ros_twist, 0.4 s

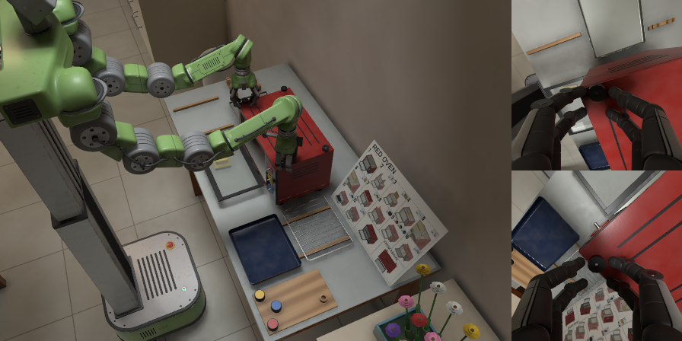R 628 -215 258, 0 0 -100, 64 77 0, 33, tips 18 -24 146, 18 25 147, -18 22 146, -18 -22 147. L 610 139 258, 0 0 -100, 95 -32 0, 32, tips 18 24 146, 18 -23 146, -18 -22 146, -18 22 146. Base. Camera 197 -1133 1442, 21 60 -77, 93 -37 -5

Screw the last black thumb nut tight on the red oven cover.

right_twist: {linear: {x: 0.006, y: 0.035, z: -0.001}, angular: {x: 0.00, y: 0.00, z: 2.17}}
right_gripper: {position: 0.032}
right_thumb: {thumb_x: 0.000, thumb_y: 0.000, thumb_z: 0.000}
right_index: {index_x: 0.000, index_y: 0.000, index_z: 0.000}
right_middle: {middle_x: 0.000, middle_y: 0.000, middle_z: 0.000}
right_ring: {ring_x: 0.000, ring_y: -0.005, ring_z: 0.000}
left_twist: {linear: {x: 0.036, y: 0.006, z: -0.001}, angular: {x: 0.01, y: 0.01, z: 2.15}}
left_gripper: {position: 0.032}
left_thumb: {thumb_x: 0.000, thumb_y: 0.000, thumb_z: 0.000}
left_index: {index_x: 0.000, index_y: 0.000, index_z: 0.000}
left_middle: {middle_x: 0.000, middle_y: -0.002, middle_z: 0.000}
left_ring: {ring_x: 0.000, ring_y: 0.000, ring_z: 0.000}
cmd_vel: {linear: {x: 0.000, y: 0.000}, angular: {z: 0.000}}
